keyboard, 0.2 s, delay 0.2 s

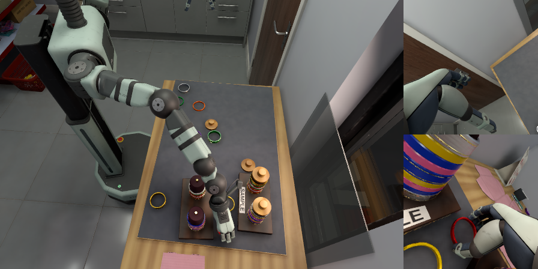R 93 871 196, 4 100 0, 26 -1 -97, 53, tips 13 8 104, 18 73 105, 3 74 105, -10 68 102. L -4 461 885, 0 100 0, -99 0 -17, 81, tips 13 10 103, 18 -89 104, 3 -89 105, -11 -90 102. Base. Camera 893, 1 83 56, 100 -1 0

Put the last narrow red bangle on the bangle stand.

R> a10 r36 w12 x15
